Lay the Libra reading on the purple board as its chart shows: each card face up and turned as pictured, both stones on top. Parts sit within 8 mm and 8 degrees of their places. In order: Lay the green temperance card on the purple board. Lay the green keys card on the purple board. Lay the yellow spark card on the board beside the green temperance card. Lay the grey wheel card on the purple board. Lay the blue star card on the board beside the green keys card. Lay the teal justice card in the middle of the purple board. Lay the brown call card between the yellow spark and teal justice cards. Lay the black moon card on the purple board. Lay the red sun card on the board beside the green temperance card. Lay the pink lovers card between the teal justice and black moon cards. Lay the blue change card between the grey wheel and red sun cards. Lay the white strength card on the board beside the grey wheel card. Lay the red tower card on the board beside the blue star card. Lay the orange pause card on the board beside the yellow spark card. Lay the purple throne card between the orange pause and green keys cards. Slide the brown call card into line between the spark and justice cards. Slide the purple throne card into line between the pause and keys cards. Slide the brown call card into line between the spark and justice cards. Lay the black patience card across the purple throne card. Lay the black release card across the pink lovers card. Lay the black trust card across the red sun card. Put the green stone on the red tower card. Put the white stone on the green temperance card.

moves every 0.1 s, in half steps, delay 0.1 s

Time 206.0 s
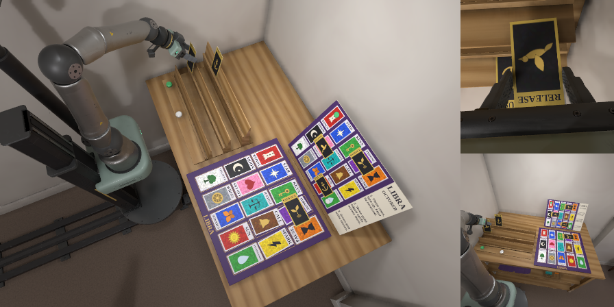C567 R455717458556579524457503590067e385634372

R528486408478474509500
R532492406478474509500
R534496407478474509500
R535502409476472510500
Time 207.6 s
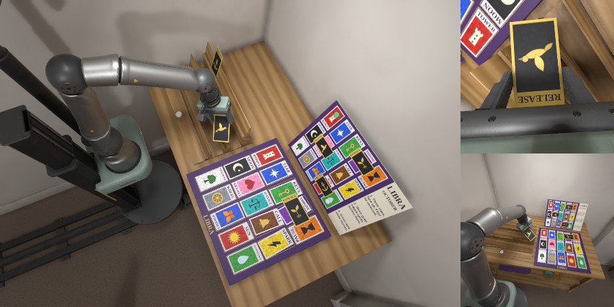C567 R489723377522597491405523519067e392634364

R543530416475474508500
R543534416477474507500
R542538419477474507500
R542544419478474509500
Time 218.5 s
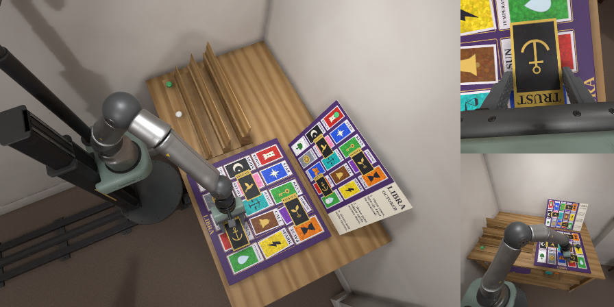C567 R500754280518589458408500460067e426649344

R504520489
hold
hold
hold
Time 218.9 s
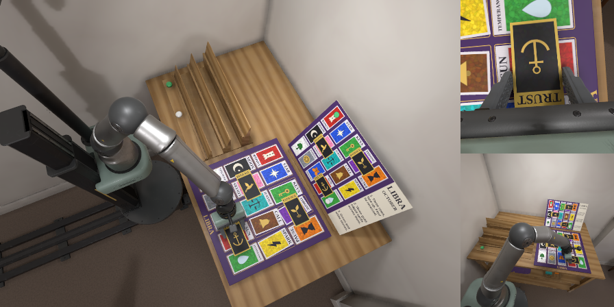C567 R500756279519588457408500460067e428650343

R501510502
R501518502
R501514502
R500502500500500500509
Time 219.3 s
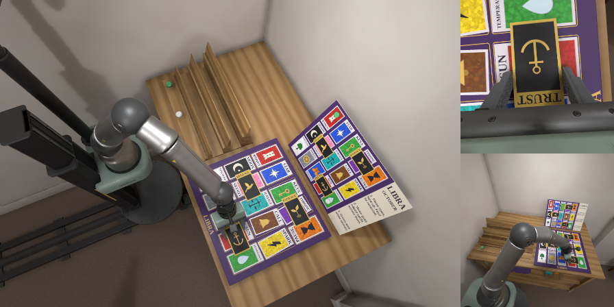C567 R500759279519588457408500460067e429651343

hold
R500500500
hold
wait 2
R497478504
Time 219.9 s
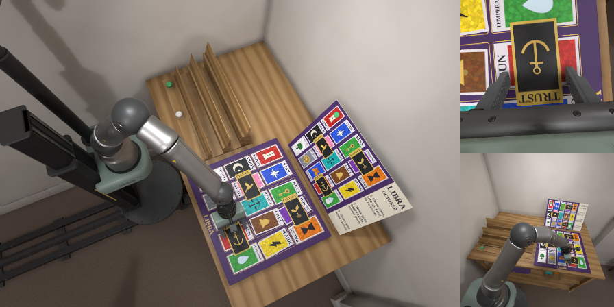C567 R500759279519588457408500460076e429651343

R493456513500502500500
R480448541502506499500
R469454569504512498468
R460462587505520497500
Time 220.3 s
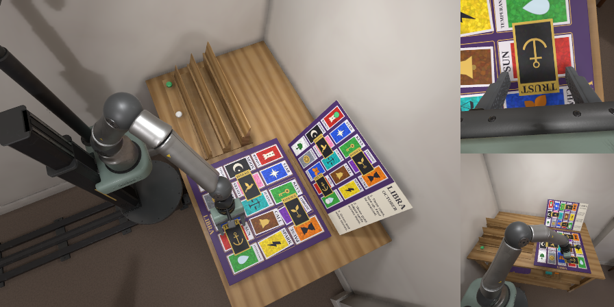C567 R497750285518589457407501463076e421645349

R455472594508526498500
R454478596510528497500
R454484596510526497500
R453488599510526497500
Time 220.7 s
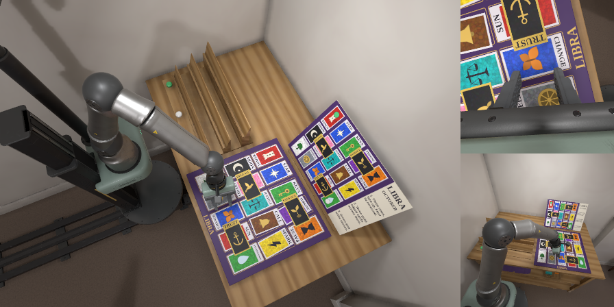C567 R487743306513591460402505481044e409639357

R453488599510528497500
R453488599510528497500
R454492601508526498500
R454492601508526498500
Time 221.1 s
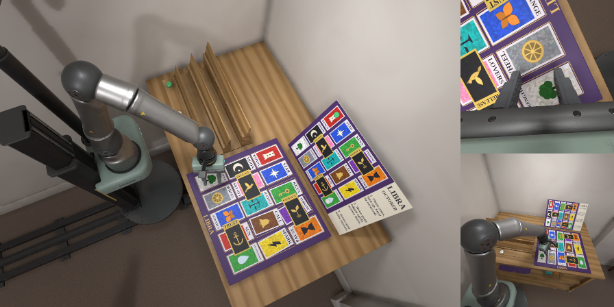C567 R477741328507593464400509502044e397635361

R454492601510528497500
R454494601510528497500
R454496601510528497500
R454496601511528499500
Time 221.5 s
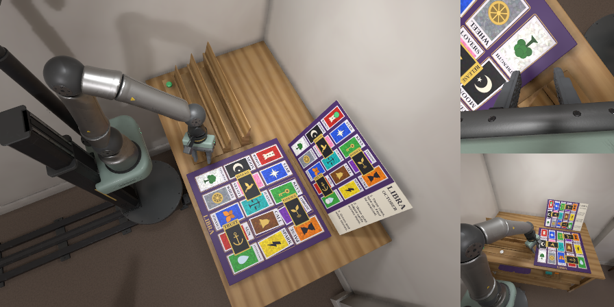C567 R467739350503595469403511523044e388633363

R455496603510526497500
R455496603510526497500
R454496601510528497500
R457498602510528497500
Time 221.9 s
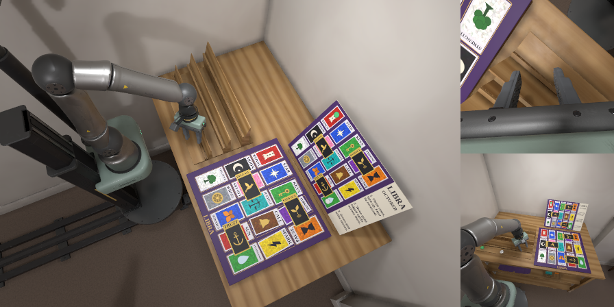C567 R456738372500597475410511543044e383633363

R455498603510526497500
R455498603510526497500
R457500602510528497500
R458502604510528497500
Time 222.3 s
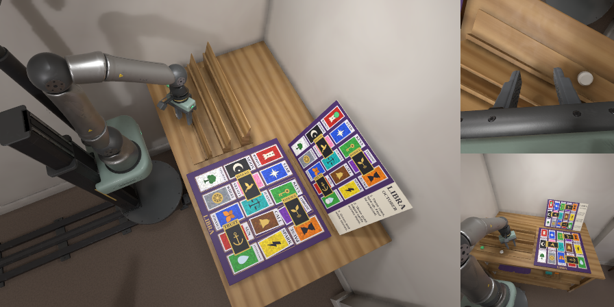C567 R446737395498598482422510561044e381633365

R455502603510526497500
R455502603510526497500
R457504602512526496500
R458506604512526496500
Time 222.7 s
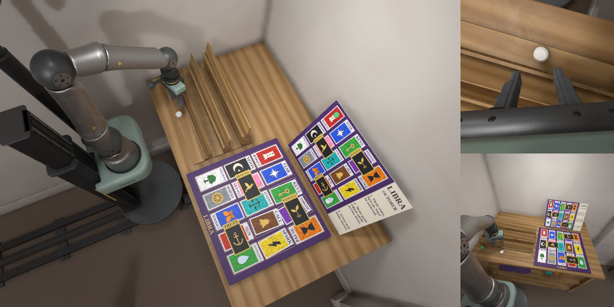C567 R436738417498599489436507577044e383633368

R457510602510526497500
R459514601510526497500
R460520598510526497500
R464530585508520498500
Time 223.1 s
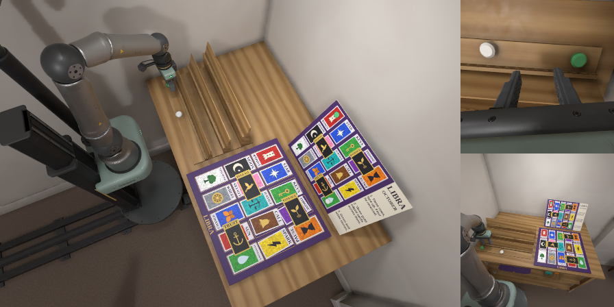C567 R428740437499600496451503587044e387634374

R471538568506514499500
R486540538504508500500
R495536513
R501522502
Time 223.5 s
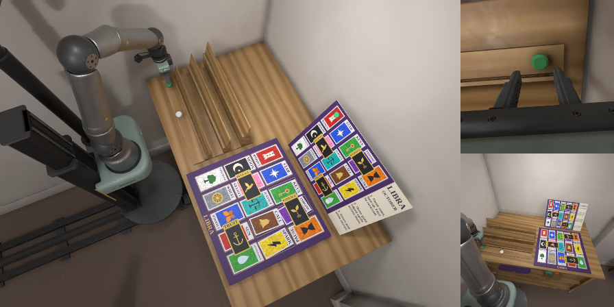C567 R421748451500600500462500592044e394637384

hold
hold
hold
R500514500
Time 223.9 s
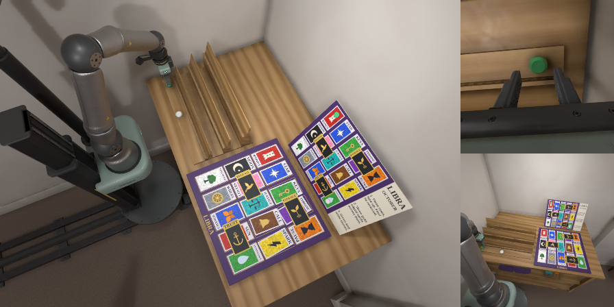C567 R422750451500600500462500592044e394637384

R499528503
R499534503
R500534500
R500530500
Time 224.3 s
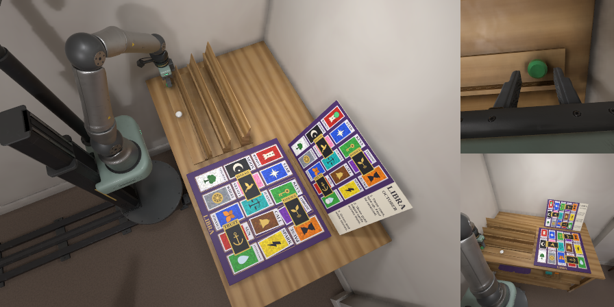C567 R421756452500600500462500592044e397639388

R500526500
R500516500
hold
hold
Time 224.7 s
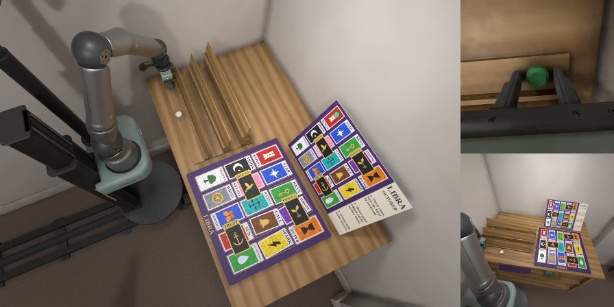C567 R421761452500600500462500592044e398640390

R500498500500500500479
hold
R500500500
hold
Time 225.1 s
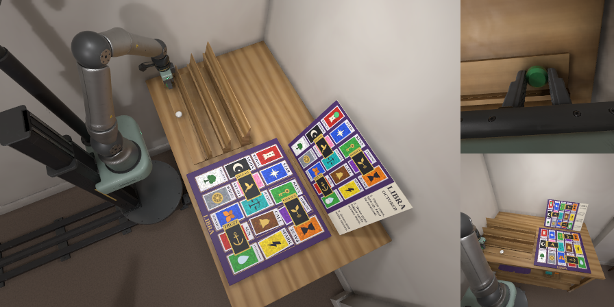C567 R421761452500600500462500592029e398640390

hold
R500500500500500500494
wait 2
R504474498
R508446494
R525428479500502500500
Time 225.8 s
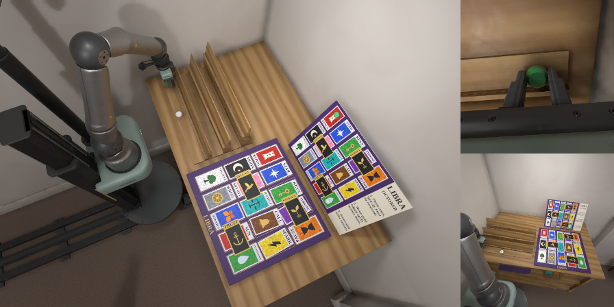C567 R422755451500600500462500592029e396638386

R545424464
R558426455500504500500
R568434453500506500500
R574442452
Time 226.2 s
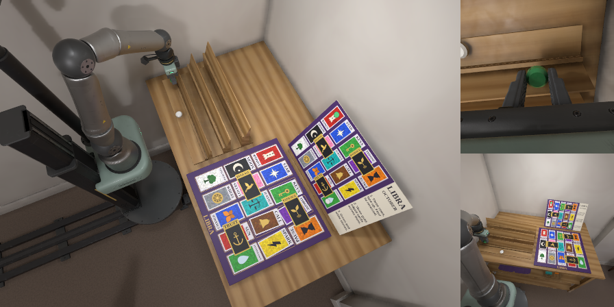C567 R432740443500600501464499593029e392636378

R577448448498504501500
R578450450499506498500
R582454450499506498500
R585458451
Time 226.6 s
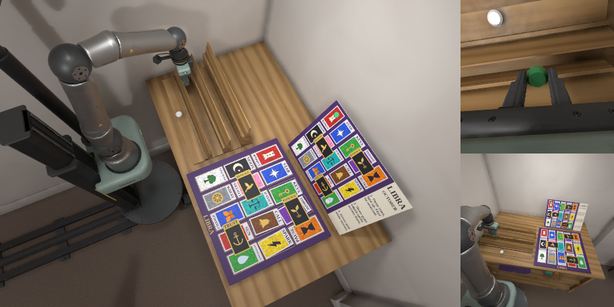C567 R450728432500600501468499595029e391635373

R588462452500504500500
R588464452500506500500
R590468451
R590474453499504498500
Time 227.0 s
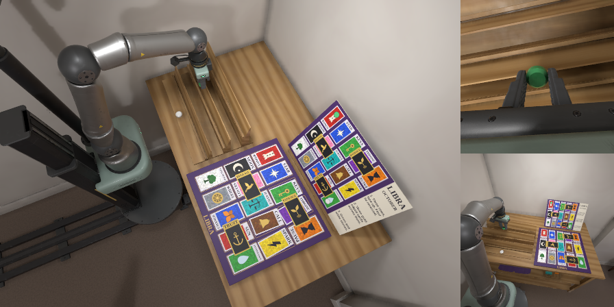C567 R472719420499600501471499596029e399636373

R592476452499506498500
R593482449500506500500
R593490449500504500500
R592496447499504498500
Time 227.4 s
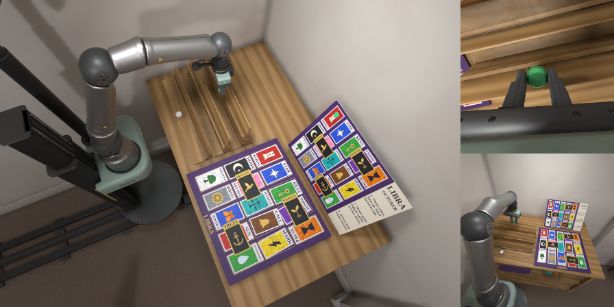C567 R493715409499600500474500597029e411640374

R589502445499506498500
R587512441500506500500
R586520439500504500500
R581528438499504498500
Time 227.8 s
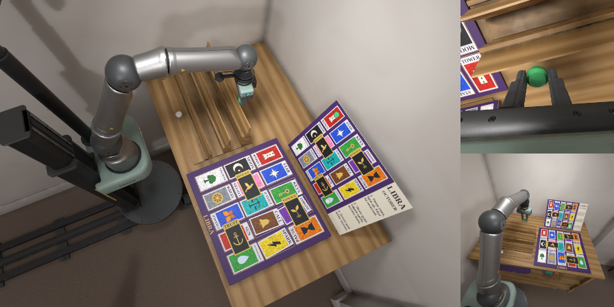C567 R512717396499600500478500598029e426648374

R575534436499506498500e563540478
R572542433e561544474
R566550431502504499500
R560556432502506499500
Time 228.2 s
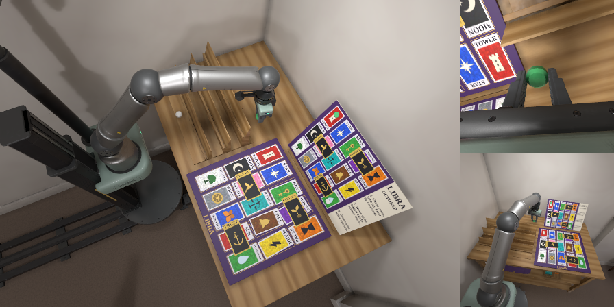C567 R528726381499600500482500598029e440658369

R556560432499506498500
R548568436499504498500
R541574439500504500500
R532578448500504500500
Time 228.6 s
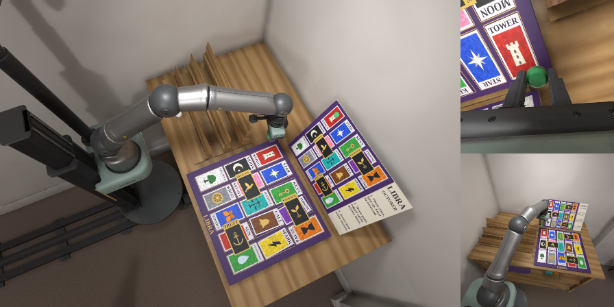C567 R538739369500600500485500599029e448666365

R523576462
R512560479499502498500
R504542494
R498522501
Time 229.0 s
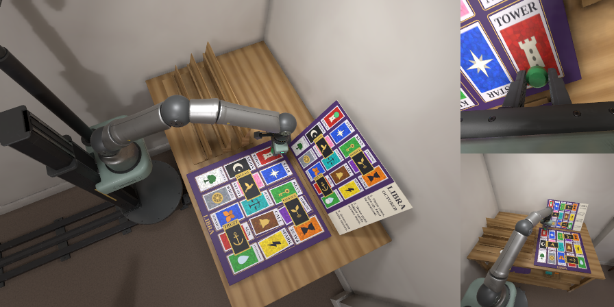C567 R543755361500600500487500599029e455675362

hold
hold
hold
R501506502
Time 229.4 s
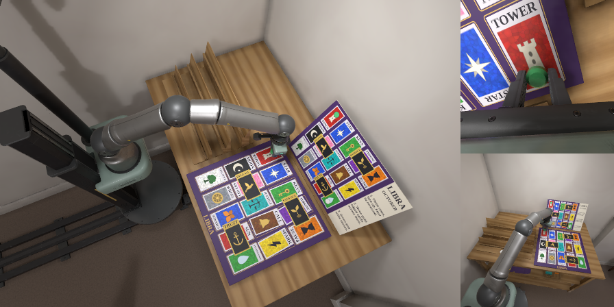C567 R543756362500600500487500599029e455675362

R501514502
R500518500
R500514500
R502508499
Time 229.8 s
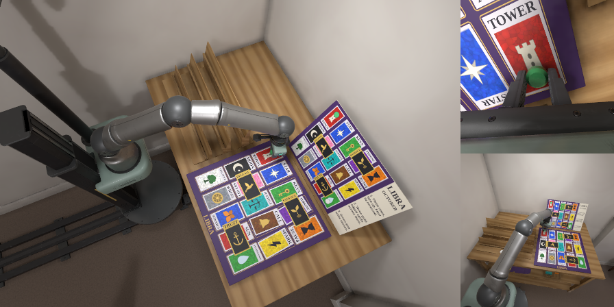C567 R543759362500600500487500599029e456676362

R500502500500500500517
hold
R500500500
hold
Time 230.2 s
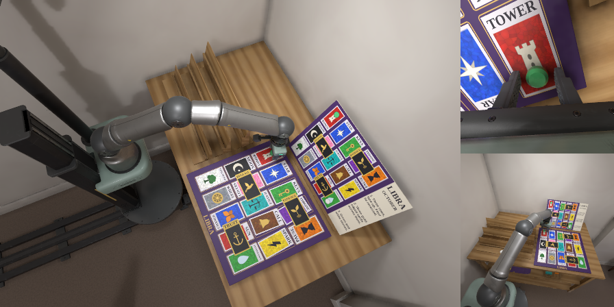C567 R543759362500600500487500599046e456676362

hold
hold
R498474501
R496444504
R485418514500498500500
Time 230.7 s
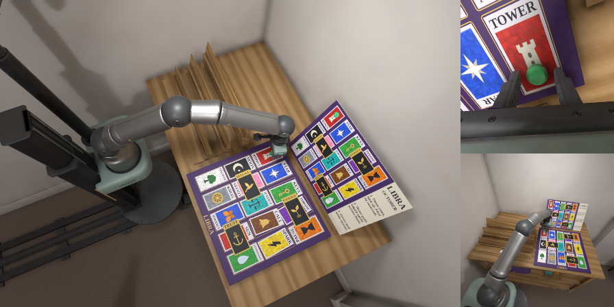C567 R542753362500600500487500599046e454674362

R474408524500496500500
R462406532500494500500
R453412537500494500500
R444418541500494500500
